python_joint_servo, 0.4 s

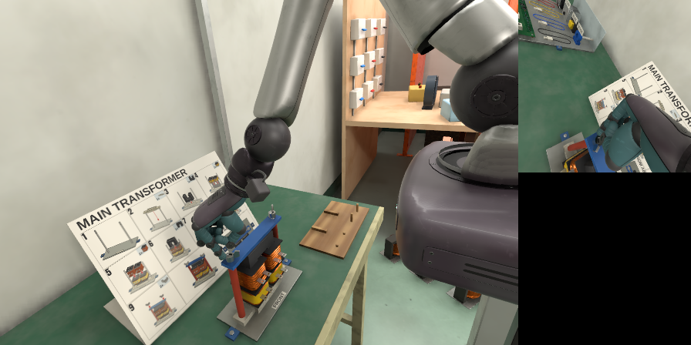R joints 13 44 36 126 20 -19 -52, 434 187 193, -1 0 -100, 79 62 -1, 0, tips 21 43 80, 18 45 124, 6 44 75, -10 40 66, -22 38 60. Torso joints 840. Base. Camera 112 461 539, 55 -73 -42, -82 -55 -12
arm.servo_j([0.225, 0.765, 0.632, 2.204, 0.354, -0.325, -0.900])
arm.gripper.move(0.000)
arm.move_thumb(0.021, 0.043, 0.080)
arm.move_index(0.018, 0.045, 0.124)
arm.move_middle(0.006, 0.044, 0.075)
arm.move_ring(-0.010, 0.040, 0.066)
arm.move_little(-0.022, 0.038, 0.060)
torso.move(0.840)
base.move(0.000, 0.000, 0.000)

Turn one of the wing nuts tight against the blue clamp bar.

arm.servo_j([0.356, 0.768, 0.665, 2.241, 0.260, -0.314, -0.902])
arm.move_thumb(0.021, 0.044, 0.081)
arm.move_index(0.016, 0.052, 0.126)
arm.move_middle(0.007, 0.044, 0.074)
